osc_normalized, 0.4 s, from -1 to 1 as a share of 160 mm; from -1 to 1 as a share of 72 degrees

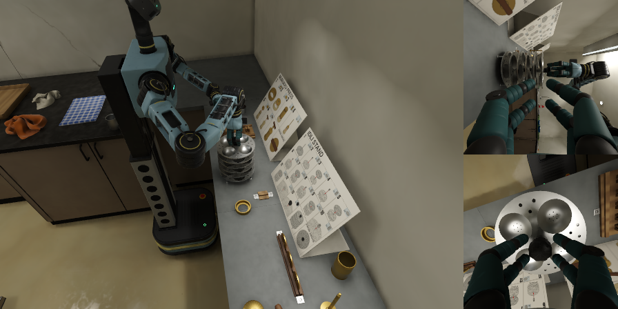R 361 -227 212, 0 0 -100, 28 96 0, 36, tips 18 -26 131, 19 26 131, -19 27 131, -19 -26 131. L 342 24 182, 18 -98 -5, -1 -5 100, 15, tips 19 15 131, 19 -16 131, -19 -16 131, -19 15 131. Base. Camera 256 -1080 945, 7 72 -69, 99 -14 -5

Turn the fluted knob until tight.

[-0.002, -0.006, 0.002, 0.002, 0.002, 0.662, 0.36, 0.000, 0.000, 0.000, 0.000, 0.000, 0.000, 0.000, 0.000, 0.000, 0.000, 0.000, 0.000, 0.000, 0.000, 0.000, 0.000, 0.000, 0.000, 0.74, 0.000, 0.000, 0.000, 0.000, 0.000, 0.000, 0.000, 0.000, 0.000, 0.000, 0.000, 0.000, 0.000, 0.000, 0.000]
